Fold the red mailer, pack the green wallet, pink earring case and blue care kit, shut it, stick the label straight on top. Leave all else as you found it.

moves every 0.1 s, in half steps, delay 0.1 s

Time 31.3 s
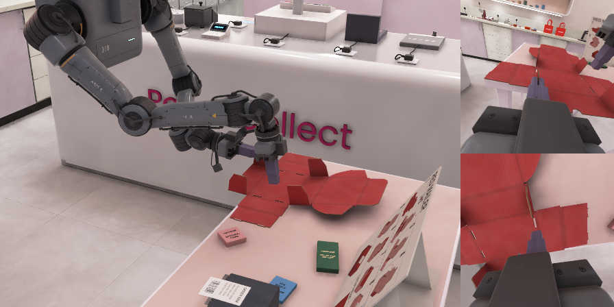C525 R535683592516598492456500410000e440643615 L530688647590508458457500410002e464664748

L515492493517502535500
L515494493519500536500
L516496492517500537500
L516500492517500537500
L516500492517500537500
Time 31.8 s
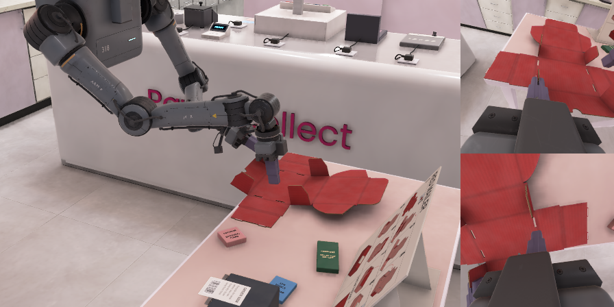C525 R535683592516598492456500410000e440643615 L534685645580546462457500410002e470661749

L515502493517500537500
L513502492517500537500
L513504492517500535500
R498500499 L515506493517500535500
L515508493519500536500
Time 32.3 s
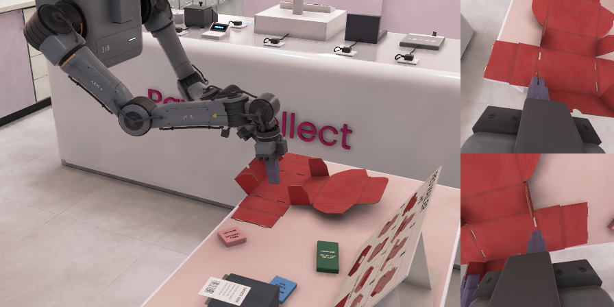C525 R536683592516598492456500410000e440643615 L538685643562573470457500410002e469662739

L515510493519498536500
L514512495517498535500
L514514495517500535500
L512516494519500536500
L511518495517500535500
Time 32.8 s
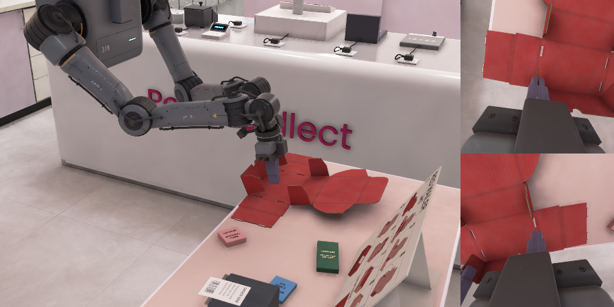C525 R536683592516598492456500410000e440643615 L543686641531594485457500410002e469659717

L511518495517500535500
R497502500502500501500 L510520497517500535500
L510522497517498535500
L507522498516498532500
L503516500511500518500
